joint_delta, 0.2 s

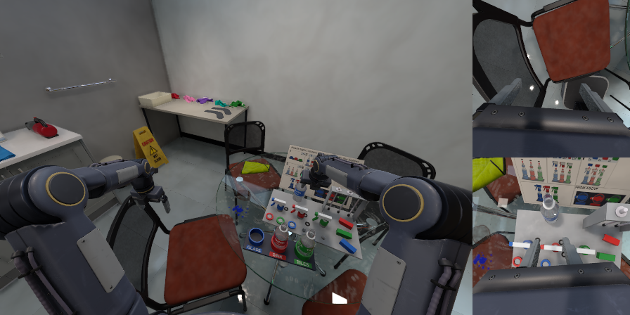R joints -8 35 -12 80 -22 41 17, 635 -257 218, 43 -5 -90, -13 -99 0, 42. L joints 18 22 -6 90 -18 61 -16, 445 422 182, 0 0 -100, 0 -100 0, 110. Torso joints 478. Base. Camera 60 12 759, 81 11 -57, 13 -99 0

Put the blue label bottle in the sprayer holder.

R530579520360522550464500 L500500500500500501500500 B500500500
